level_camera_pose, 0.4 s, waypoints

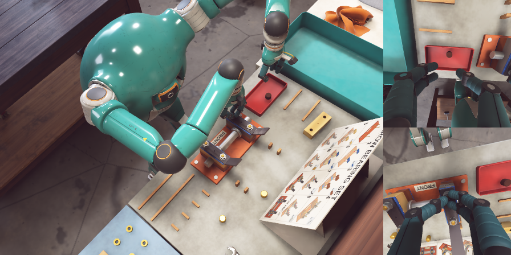R 21 1103 677, 0 100 1, 76 -1 65, 0, tips 0 -7 143, 12 10 146, -12 7 145. L 158 1068 808, 0 100 1, -66 0 -75, 34, tips 0 26 145, 12 -25 146, -12 -25 147. Base. Camera 1209, -9 86 49, 99 11 0
R505776419500600501576499565000t500500500i500500500m500500500 L539767452500600501434500425034t500500500i500500500m500500500 B500500500

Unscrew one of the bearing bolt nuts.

R505776420500600501581500559009t500491501i500505500m500508500 Lm500499500
